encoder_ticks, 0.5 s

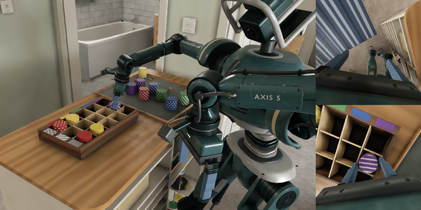R joints 59 85 -71 105 -104 68 35, 426 -466 69, 24 -6 -97, -22 -97 0, 62. L joints -28 128 38 119 121 -78 48, 370 259 252, 0 0 -100, 0 -100 0, 110. Torso joints 428. Base. Camera 609 661 659, -30 -84 -46, -95 31 6
2721,3018,1245,3246,863,2820,2452,62,1731,3506,2484,3407,3427,1163,2589,110,428,0,0,2048

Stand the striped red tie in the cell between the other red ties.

2775,3056,1309,3273,922,2925,2422,72,1732,3505,2484,3408,3427,1163,2589,110,428,0,0,2048
